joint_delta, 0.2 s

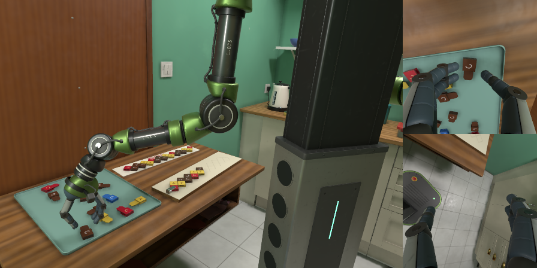R joints -8 -56 141 19 -85 30, 202 -178 244, 56 0 -83, 72 -49 49, 126, tips 0 -75 146, 12 74 147, -12 74 147. L joints 79 -4 82 -27 -45 -136, 123 618 61, 0 0 -100, -32 95 0, 40, tips 0 29 146, 12 -28 147, -12 -28 147. Torso joints 827. Base. Camera -613 505 570, 90 -30 -31, -30 -95 5

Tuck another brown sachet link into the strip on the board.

Ri500500500m500500500 L499500501501498500501t500500500i500500500m500500500 B500500500
